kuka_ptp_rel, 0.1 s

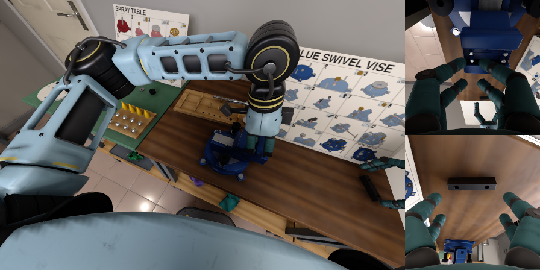R joints 122 109 -114 103 -75 102 -5, 316 -472 52, -3 38 -92, -100 -9 0, 88, tips 19 -52 131, 19 52 131, -19 52 131, -19 -52 131. L joints 98 10 -79 104 -76 84 84, 322 -105 148, -8 -27 -96, 98 -22 -2, 16, tips 18 16 131, 19 -16 131, -19 -16 131, -19 16 131. Torso joints 618. Base. Camera 123 11 456, 55 11 -83, 19 -98 0

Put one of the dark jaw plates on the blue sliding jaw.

R: PTP_REL {A1 0.00, A2 -0.07, A3 -0.02, A4 -0.02, A5 0.01, A6 -0.03, A7 0.04}
R: GRIP(88.2)
L: PTP_REL {A1 0.59, A2 2.63, A3 0.96, A4 1.53, A5 1.14, A6 1.60, A7 -0.67}
